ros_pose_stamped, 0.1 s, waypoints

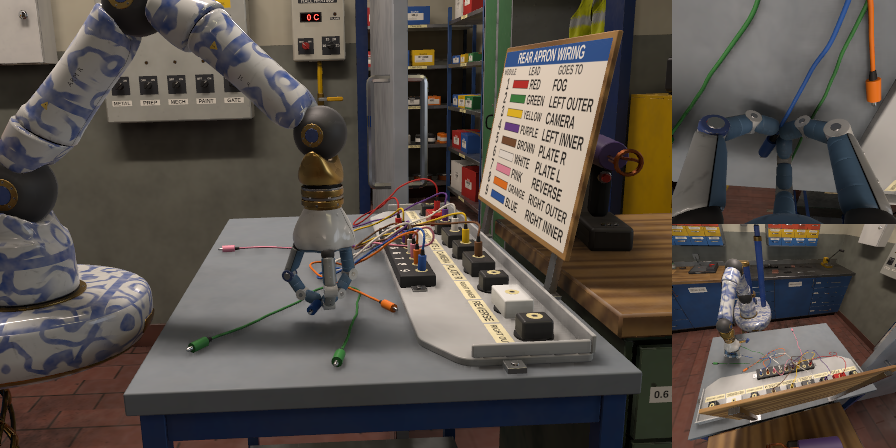R 522 -94 880, 0 1 -100, 92 -40 -1, 4, tips 0 -15 131, 2 2 131, -11 7 131. Base. Camera 512 -970 1203, 3 97 -22, 100 -4 -3
pose: {position: {x: 0.5222, y: -0.0936, z: 0.8802}, orientation: {x: -0.836, y: -0.549, z: -0.001, w: 0.004}}
gripper: {position: 0.0039}
thumb: {thumb_x: 0.0000, thumb_y: -0.0148, thumb_z: 0.1315}
index: {index_x: 0.0020, index_y: 0.0017, index_z: 0.1314}
middle: {middle_x: -0.0106, middle_y: 0.0065, middle_z: 0.1311}
base: {forward: 0.0000, left: 0.0000, turn_left: 0.000}

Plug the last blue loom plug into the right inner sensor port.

pose: {position: {x: 0.5419, y: -0.0960, z: 0.9477}, orientation: {x: -0.835, y: -0.550, z: -0.001, w: 0.004}}
gripper: {position: 0.0007}
thumb: {thumb_x: 0.0000, thumb_y: -0.0133, thumb_z: 0.1307}
index: {index_x: 0.0009, index_y: 0.0005, index_z: 0.1303}
middle: {middle_x: -0.0097, middle_y: 0.0055, middle_z: 0.1305}
base: {forward: -0.0001, left: 0.0005, turn_left: 0.000}
